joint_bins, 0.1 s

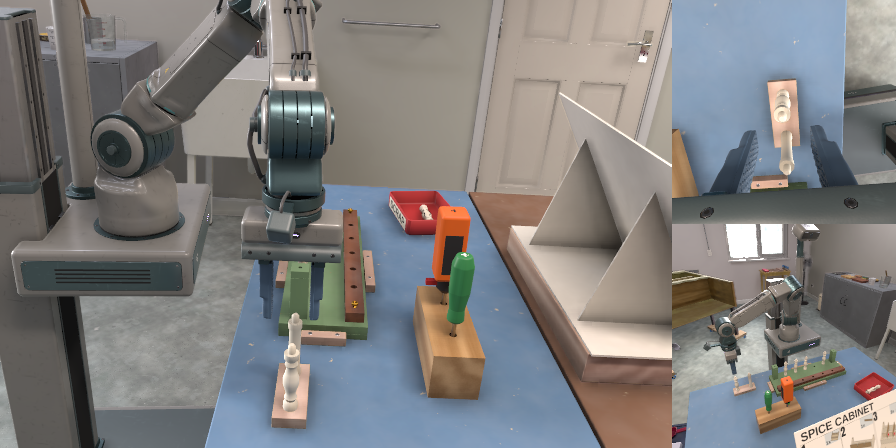R joints 21 42 -58 93 38 67 7, 333 -461 167, 0 0 -100, -100 8 0, 44. Torso joints 479. Base. Camera 310 -1101 563, 10 91 -41, 99 -9 5

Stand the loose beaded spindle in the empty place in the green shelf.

129 130 130 130 130 125 127 103 128 128 128 128
